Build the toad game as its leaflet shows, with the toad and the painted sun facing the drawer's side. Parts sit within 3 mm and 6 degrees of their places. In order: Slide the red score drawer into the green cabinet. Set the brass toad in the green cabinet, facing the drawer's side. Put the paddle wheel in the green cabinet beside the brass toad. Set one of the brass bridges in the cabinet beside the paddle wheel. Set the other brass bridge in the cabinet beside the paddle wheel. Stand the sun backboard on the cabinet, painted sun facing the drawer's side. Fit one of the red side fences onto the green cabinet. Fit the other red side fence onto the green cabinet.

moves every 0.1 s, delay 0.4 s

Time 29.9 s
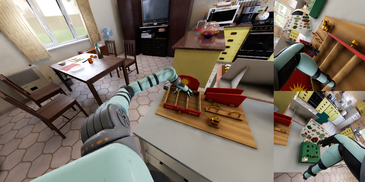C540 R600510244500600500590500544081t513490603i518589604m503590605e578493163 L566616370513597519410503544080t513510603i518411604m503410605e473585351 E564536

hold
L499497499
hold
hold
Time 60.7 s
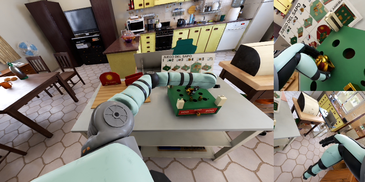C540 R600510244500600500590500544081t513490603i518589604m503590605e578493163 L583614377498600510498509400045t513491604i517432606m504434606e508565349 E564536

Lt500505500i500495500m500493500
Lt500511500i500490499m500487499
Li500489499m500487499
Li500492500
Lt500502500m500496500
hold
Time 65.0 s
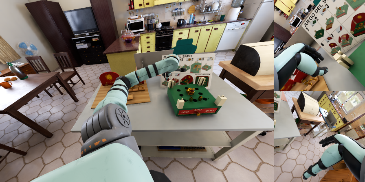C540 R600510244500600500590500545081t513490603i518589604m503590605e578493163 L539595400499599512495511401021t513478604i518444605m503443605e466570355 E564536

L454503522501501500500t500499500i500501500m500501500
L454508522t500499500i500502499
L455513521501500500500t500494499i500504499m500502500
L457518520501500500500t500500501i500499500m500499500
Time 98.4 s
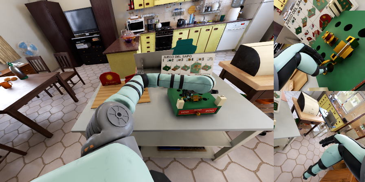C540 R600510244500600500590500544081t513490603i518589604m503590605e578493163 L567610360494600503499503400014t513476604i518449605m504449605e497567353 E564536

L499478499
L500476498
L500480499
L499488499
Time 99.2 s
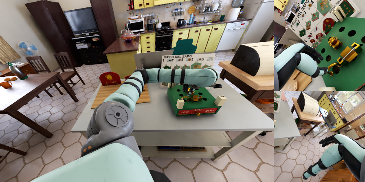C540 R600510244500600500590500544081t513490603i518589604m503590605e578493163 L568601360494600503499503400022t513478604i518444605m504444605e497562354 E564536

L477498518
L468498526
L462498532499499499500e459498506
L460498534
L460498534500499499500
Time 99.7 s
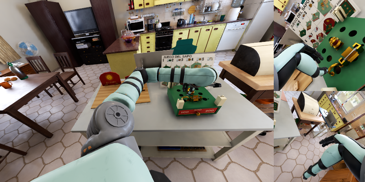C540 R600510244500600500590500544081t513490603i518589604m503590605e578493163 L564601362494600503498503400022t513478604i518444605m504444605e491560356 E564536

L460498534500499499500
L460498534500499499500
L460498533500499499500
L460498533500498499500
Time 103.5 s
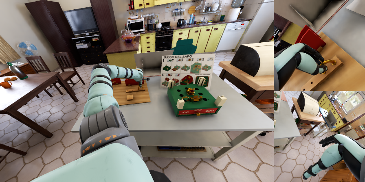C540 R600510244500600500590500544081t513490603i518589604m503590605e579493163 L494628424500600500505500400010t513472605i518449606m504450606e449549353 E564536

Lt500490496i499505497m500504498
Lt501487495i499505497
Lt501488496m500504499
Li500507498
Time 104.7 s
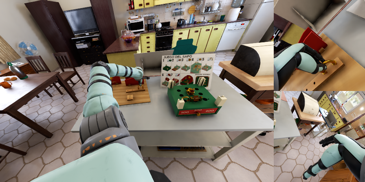C540 R600510244500600500590500544081t513490603i518589604m503590605e579493163 L495621424500600501504501400003t513470605i518454606m503453605e448543351 E564536

L534461477501501500500
L535461477
L536462477
L538466475
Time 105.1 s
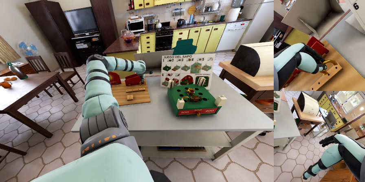C540 R600510244500600500590500544081t513490603i518589604m503590605e579493163 L503607419500600501504501400003t513470605i518454606m503454605e449536350 E564536

L540471474501501500500
L543478473
L545484471
L546490469501500500500
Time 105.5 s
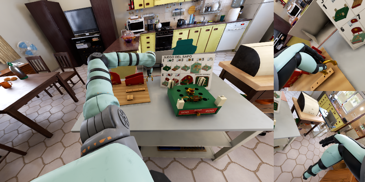C540 R600510244500600500590500544081t513490603i518589604m503590605e579493163 L517593410500600502503502400003t513470605i518454606m503454605e451537352 E564536

L546495469501501500500
L546497470501501500500
L547498469501501500500
L547498469
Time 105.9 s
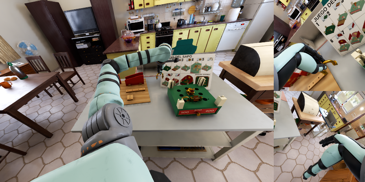C540 R600510244500600500590500544081t513490603i518589604m503590605e578493163 L538583397500600503503503400003t513470605i518454606m503454605e468550357 E564536

L546498470502501499500
L546499469
L546499469
L545502470501501500500
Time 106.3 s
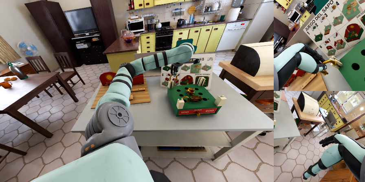C540 R600510244500600500590500544081t513490603i518589604m503590605e578493163 L556583386500600504502504400003t513470605i518454606m503454605e483555357 E564536

L544508470
L542517472
L537525475501500499500
L527530481
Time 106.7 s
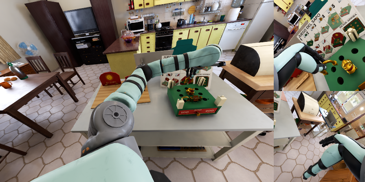C540 R600510244500600500590500544081t513490603i518589604m503590605e578493163 L577583373500600506501506400003t513470605i518454606m503454605e504556352 E564536

L517531488501501499500
L508526494
L501520498
L499511499
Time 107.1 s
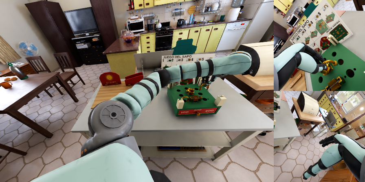C540 R600510244500600500590500544081t513490603i518589604m503590605e578493163 L596590362500600506500506400003t513470605i518454606m503454605e522560342 E564536

hold
hold
hold
hold
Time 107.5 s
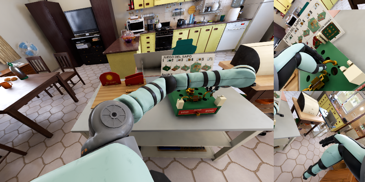C540 R600510244500600500590500544081t513490603i518589604m503590605e578493163 L601602358500600507500507400003t513470605i518454606m503454605e526566337 E564536

hold
L497498500
hold
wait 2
L496501500500502500500
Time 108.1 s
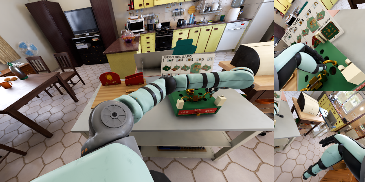C540 R600510244500600500590500544081t513490603i518589604m503590605e578493163 L602603359501600507500507400003t513470605i518454606m503454605e526566338 E564536

L495503500500503500500
L496503500500502500500
L497502500
L498501500
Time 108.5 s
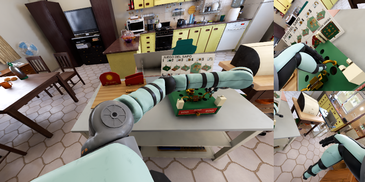C540 R600510244500600500590500544081t513490603i518589604m503590605e578493163 L601603359501600507500507400003t513470605i518454606m503454605e526566338 E564536

hold
Lt501490497i499507497m501505497
hold
hold
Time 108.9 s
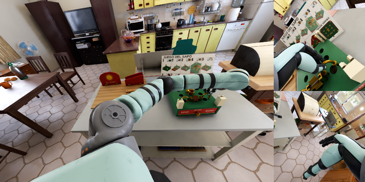C540 R600510244500600500590500544081t513490603i518589604m503590605e578493163 L600605359501600507497507400003t513470605i518454606m503454605e524567339 E564536

L499498499
L500499499
L500500499
L499501499
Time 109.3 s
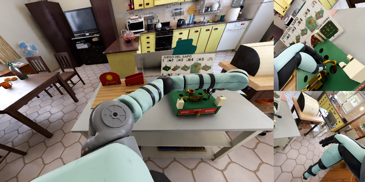C540 R600510244500600500590500544081t513490603i518589604m503590605e578493163 L600606359501600507497507400003t513470605i518454605m504454605e523568339 E564536

L498502499
L498502499
L499501499
hold
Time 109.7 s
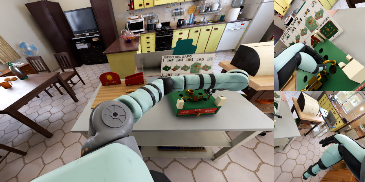C540 R600510244500600500590500544081t513490603i518589604m503590605e578493163 L600606359501600507497507400003t513470605i518454605m504454605e524568339 E564536

Lt500489497m500503500
hold
hold
hold
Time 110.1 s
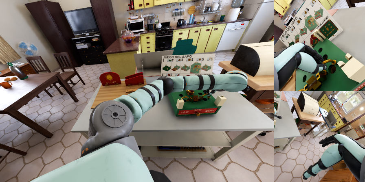C540 R600510244500600500590500544081t513490603i518589604m503590605e578493163 L600607359501600507497507400002t513470605i518455605m504455604e524568339 E564536

L498495499t501493497
L498493499
hold
Lt501494498
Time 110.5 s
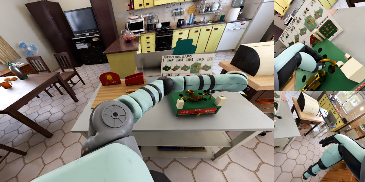C540 R600511244500600500590500544081t513490603i518589604m503590605e578493163 L600608359501600507497507400000t513464604i518456604m504457605e524568339 E564536

hold
hold
L499498499504498500500
L499498498508496500500
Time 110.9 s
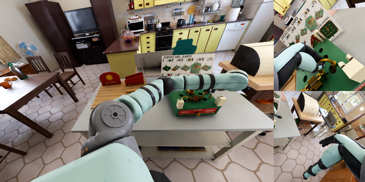C540 R600510244500600500590500544081t513490603i518589604m503590605e578493163 L600606359501600507497507400000t513464603i518456604m504457605e524568339 E564536

L499499497509495500500
L499499498510495500500
L499499498509496500500
L499499498507496500500
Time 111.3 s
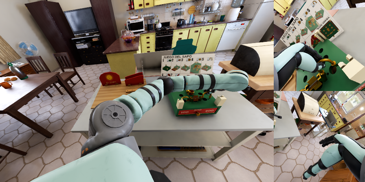C540 R600510244500600500590500544081t513490603i518589604m503590605e578493163 L600606359500600510498510400000t513464603i518456604m504457605e524568338 E564536

hold
L499498499502499500500
hold
hold
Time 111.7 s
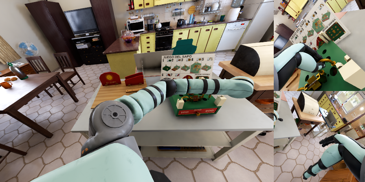C540 R600510244500600500590500544081t513490603i518589604m503590605e578493163 L600607359499597523505523403000t513464603i518456604m504457605e527569336 E564536

L499502498500501500500
L499505498
hold
hold
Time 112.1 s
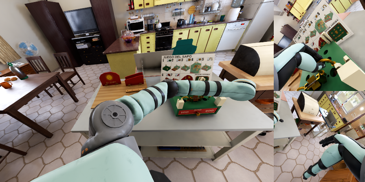C540 R600510244500600500590500544081t513490603i518589604m503590605e578493163 L600607359498596527507527404000t513464603i518456604m504457605e528570335 E564536

hold
L498499500
hold
L498500500
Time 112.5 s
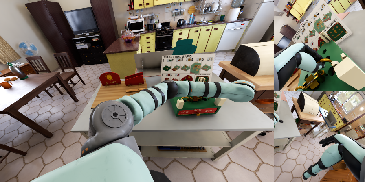C540 R600510244500600500590500544081t513490603i518589604m503590605e578493163 L600608359499596527506527404000t513464603i518456604m504457605e528571334 E564536

L498501499500499499500
L499502499
L499502499
hold
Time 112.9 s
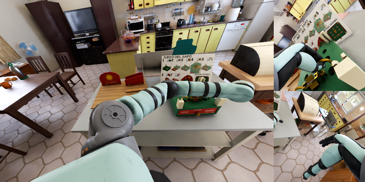C540 R600510244500600500590500544081t513490603i518589604m503590605e578493163 L600609359499596527506527404000t513464603i518456604m504457605e527571335 E564536

hold
hold
L499500499
L499503499501500500500
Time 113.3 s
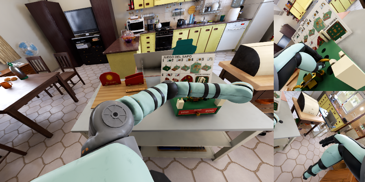C540 R600510244500600500590500544081t513490603i518589604m503590605e578493163 L600610359499596527507527404000t513464603i518456604m504457605e527571334 E564536

L498504499
L498503499
hold
hold
hold
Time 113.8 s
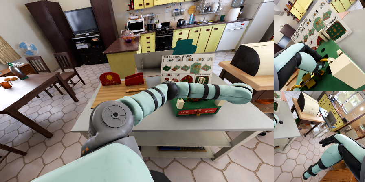C540 R600510244500600500590500544081t513490603i518589604m503590605e578493163 L600612359499596528507528404000t513464603i518456604m504457605e528572334 E564536

Lt500499500i500501500m500499500
Lt500503501i500498501m500498501
Lt500508501i500493501m500492501
Lt500513500i500488500m500487500
Lt500511500
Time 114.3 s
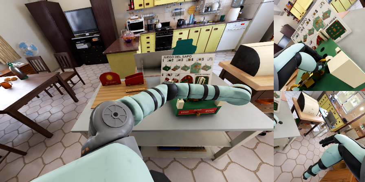C540 R600510244500600500590500544081t513490603i518589604m503590605e578493163 L600613359499596528507528404000t513464603i518456604m504457605e527573334 E564536

hold
hold
hold
L499493499
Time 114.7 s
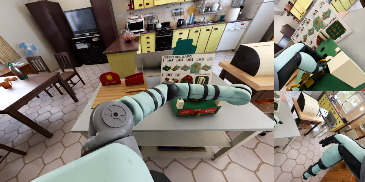C540 R600510244500600500590500544081t513490603i518589604m503590605e578493163 L600613359499596528507528404007t513470604i518450605m504450605e527573334 E564536

L499483499t500501500
L494475504499501499500
L486470514498503497500
L477471524497504495500
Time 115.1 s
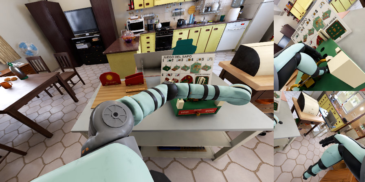C540 R600510244500600500590500544081t513490603i518589604m503590605e578493163 L600613359499596528507528404021t513477604i518443605m504443605e527573334 E564536

L470477532496505493500e461487532
L467484536495505492500e454487531
L467487538494506492500
L467488538494506493500
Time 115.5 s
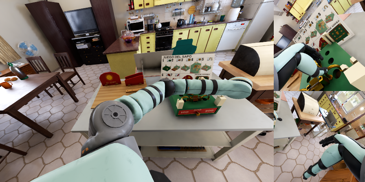C539 R600511244500600500590500544081t513490603i518589604m503590605e578493163 L597602363503597526505526403022t513478604i518443605m504443605e519568342 E564536

L466489538495505493500
L466491538496505493500
L466492537496505493500
L468493536496504494500
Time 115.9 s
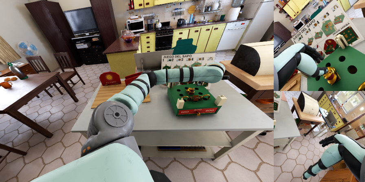C540 R600510244500600500590500545081t513490603i518589604m503590605e578493163 L585596377515597519500519402022t513478604i518443605m504443605e503564351 E564536

L471494533496504494500
L476495526496504494500
L484495517497504495500
L491496509498503496500
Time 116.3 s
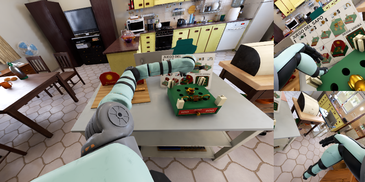C540 R600510244500600500590500544081t513490603i518589604m503590605e578493163 L571592394526596511494513401022t513478604i518443605m504443605e483559357 E564536

hold
hold
L499498498500500500500
hold
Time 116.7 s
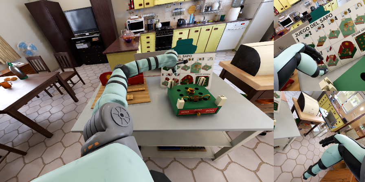C540 R600510244500600500590500545081t513490603i518589604m503590605e578493163 L561591405534594503488508401022t513478604i518443605m504443605e472555357 E564536

hold
hold
L500498498
L501498498
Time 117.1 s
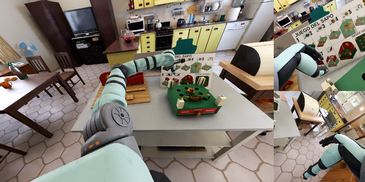C540 R600510244500600500590500544081t513490603i518589604m503590605e578493163 L560590406536593502487507401022t513478604i518443605m504443605e470555357 E564536

hold
L500498498
hold
hold
hold
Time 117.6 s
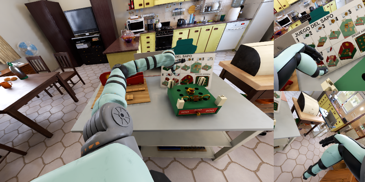C540 R600510244500600500590500544081t513490603i518589604m503590605e578493163 L561590406536593502487507401022t513478604i518443605m504443605e470555357 E564536

B497505503
B490513508
B483522514
B477530519
B472537523
B467543527
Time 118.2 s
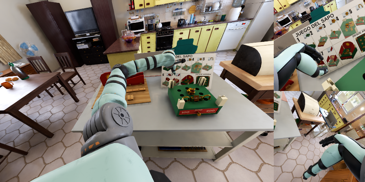C539 R600511244500600500590500544081t513490603i518589604m503590605e577493163 L560590406536593502487507401022t513478604i518443605m504443605e470555358 E564536

B464548530
B462551532
B460552533
B460551533
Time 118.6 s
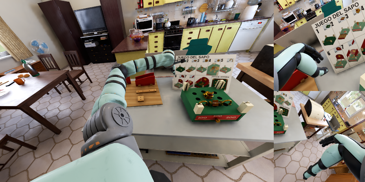C540 R599510244500600500590500545081t513490603i518589604m503590605e579493161 L560590406536593502487507401022t513478604i518443605m504443605e473554356 E564536

B463548531
B466545528
B470540525
B475533521
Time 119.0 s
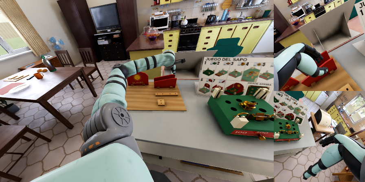C540 R600510244500600500590500545081t513490603i518589604m503590605e580493160 L560590406536593502487507401022t513478604i518443605m504443605e475555355 E564536

B481525516
B488516510
B495507504
hold
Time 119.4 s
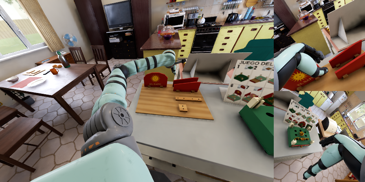C540 R601510243501600500590500545081t513490603i518589604m503590605e580493162 L561590406536593502487507401022t513478604i518443605m504443605e472555356 E564536

hold
hold
hold
hold
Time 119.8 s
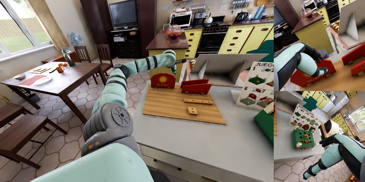C540 R601510243501600500590500544081t513490603i518589604m503590605e580494162 L562590405536593502487507401022t513478604i518443605m504443605e473555357 E564536

hold
hold
hold
hold
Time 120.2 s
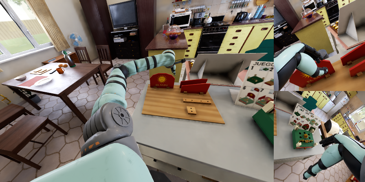C540 R600510244500600500590500544081t513490603i518589604m503590605e578493163 L560590406536593502487507401022t513478604i518443605m504443605e470555357 E564536

L491498507499502498500t500502500i500498500m500498500
L481499518497503495500
L474499527496504494500
L470499531496504494500
